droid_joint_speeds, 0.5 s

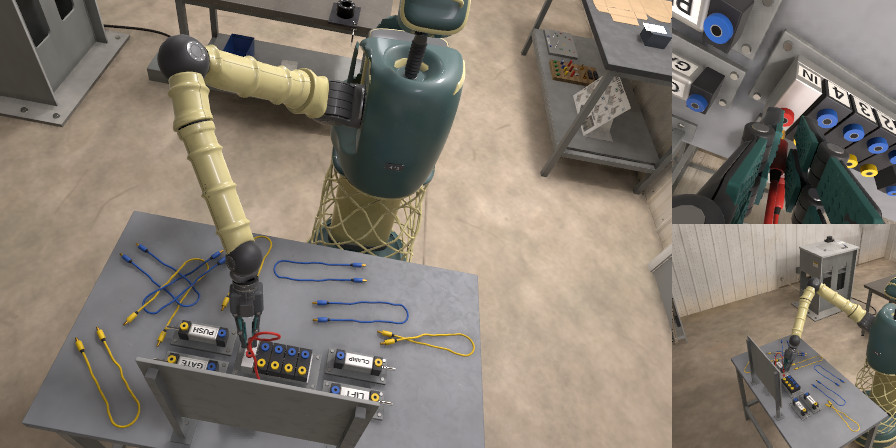R joints 141 45 17 111 -84 -28 40, 783 -366 120, 46 11 -88, -18 98 2, 13. Torso joints 641. Base. Camera 1301 -244 1299, -61 5 -79, -6 99 11

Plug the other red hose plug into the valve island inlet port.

[-0.06, -0.03, -0.03, 0.00, -0.08, 0.07, 0.08, 0.94, 0.001, 0.000, 0.000, 0.000]
